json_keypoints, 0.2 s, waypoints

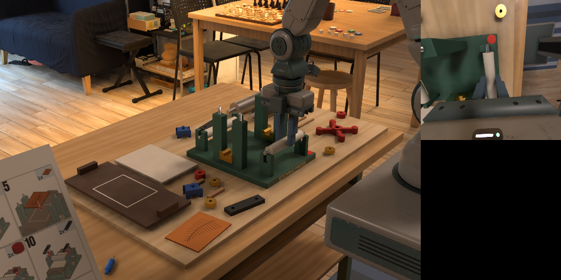R 408 -2 94, 0 1 -100, -100 0 0, 21. Base. Camera -224 935 615, 62 -66 -42, -74 -67 -2
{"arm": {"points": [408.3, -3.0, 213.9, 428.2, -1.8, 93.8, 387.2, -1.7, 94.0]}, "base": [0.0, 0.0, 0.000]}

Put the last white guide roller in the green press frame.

{"arm": {"points": [408.4, -3.1, 210.7, 417.8, -1.9, 90.6, 397.8, -1.8, 90.7]}, "base": [-0.1, 0.0, 0.000]}
